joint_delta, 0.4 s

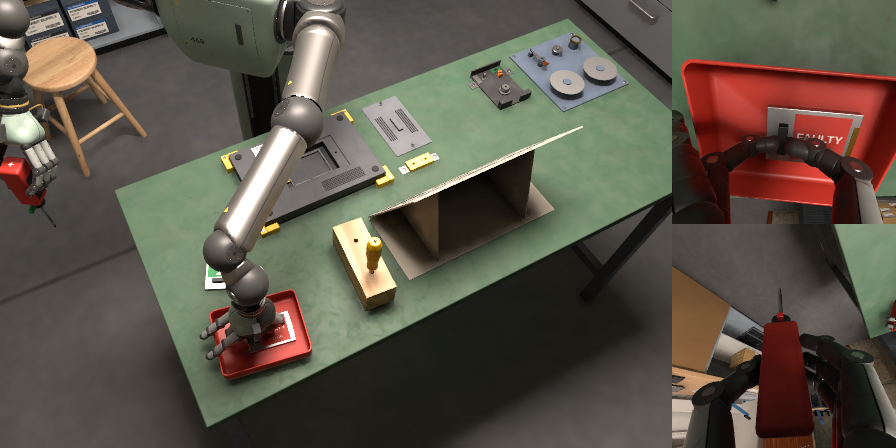R joints 141 37 -125 105 -60 11 58, 638 -197 257, 52 8 -85, -16 99 0, 36, tips 0 -28 144, 23 25 146, 0 26 146, -23 23 146. L joints 100 15 -131 36 -71 38 59, 719 294 19, 3 -4 -100, -57 82 -5, 5, tips 0 10 128, 23 -104 128, 0 -12 132, -23 -101 131. Torso joints 653. Base. Camera 1109 581 1183, -51 -15 -85, -29 96 1

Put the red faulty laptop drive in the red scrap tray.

R501500501500499501500485t500523492i500487496m500487497r500490497 L500502501503499498500507t500504500i500500500m500496500r500501501 B500500500
